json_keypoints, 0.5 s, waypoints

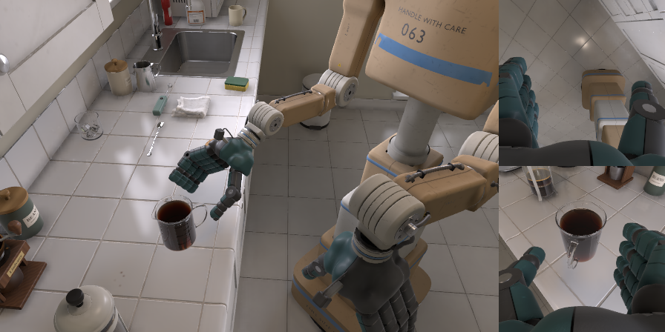R 671 -217 118, 86 1 -52, 1 -100 0, 120, tips 0 -75 180, 43 72 184, 14 72 184, -14 72 184, -43 72 184. L 653 242 181, 0 0 -100, 0 -100 0, 156, tips 0 97 180, 43 -93 183, 14 -93 183, -14 -93 183, -43 -93 183. Camera 999 372 817, -48 -57 -67, -76 65 0
{"right": {"points": [568.2, -218.8, 179.9, 670.1, -147.2, 118.1, 672.0, -287.7, 118.0], "thumb": [0.0, -74.6, 180.5], "index": [42.7, 71.7, 183.7], "middle": [14.2, 71.7, 183.7], "ring": [-14.2, 71.7, 183.7], "little": [-42.7, 71.7, 183.7]}, "left": {"points": [652.7, 241.9, 301.3, 652.6, 153.9, 181.1, 652.6, 330.3, 181.4], "thumb": [0.0, 96.6, 180.2], "index": [42.7, -93.4, 183.4], "middle": [14.2, -93.4, 183.4], "ring": [-14.2, -93.4, 183.4], "little": [-42.7, -93.4, 183.4]}}

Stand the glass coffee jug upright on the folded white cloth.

{"right": {"points": [632.0, -207.0, 143.5, 738.4, -145.5, 81.7, 731.3, -280.0, 82.4], "thumb": [0.0, -69.6, 180.5], "index": [42.7, 66.7, 183.7], "middle": [14.2, 66.7, 183.7], "ring": [-14.2, 66.7, 183.7], "little": [-42.7, 66.7, 183.7]}, "left": {"points": [653.3, 242.5, 300.8, 653.1, 154.4, 180.8, 653.0, 330.8, 180.9]}}
